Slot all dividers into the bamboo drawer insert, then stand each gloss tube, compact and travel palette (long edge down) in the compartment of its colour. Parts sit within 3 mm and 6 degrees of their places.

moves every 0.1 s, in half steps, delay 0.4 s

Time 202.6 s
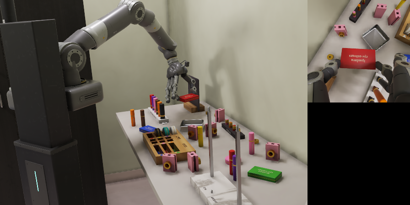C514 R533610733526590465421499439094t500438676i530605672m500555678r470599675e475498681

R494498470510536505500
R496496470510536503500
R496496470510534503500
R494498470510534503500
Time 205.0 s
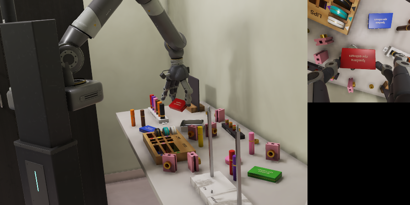C514 R524606693503600503449499586094t500438676i530605672m500555678r470598675e475466643

R492498471503534490500
R492496471501534490500
R490498471499534490500
R492498473499534490500
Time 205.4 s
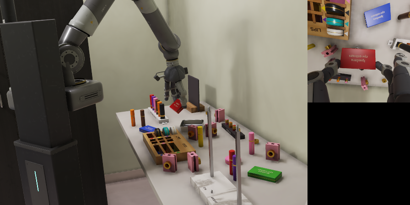C514 R522606687511599504474499597094t500438676i530605672m500555678r470598675e468461643

R492498473499534490500
R492498471499536490500
R492498471497536490500
R492498473497534490500
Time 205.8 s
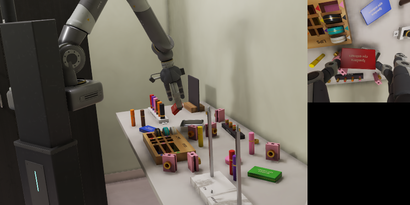C514 R521606680520598501501499600094t500438676i530605672m500555678r470598675e461457647

R492498473495534490500
R492498471495536490500
R493498476494532492500
R497498486496520494500
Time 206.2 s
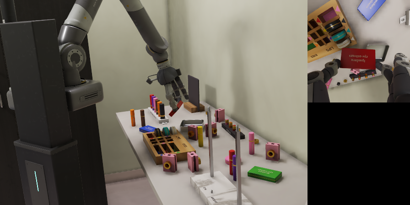C514 R519605674526596494528499596094t500438676i530605672m500555678r470598675e453456654

R500500496498506498500
hold
hold
R497500490496516496500
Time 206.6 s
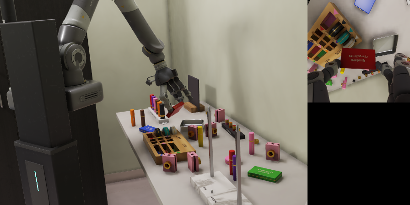C514 R518605668530594484549499587094t500438676i530605672m500555678r470598675e446457662

R493498478494530492500e482510527
R492498473492534492500e482512527
R494498472492536494500e484516531
R493498474492536494500e486518533
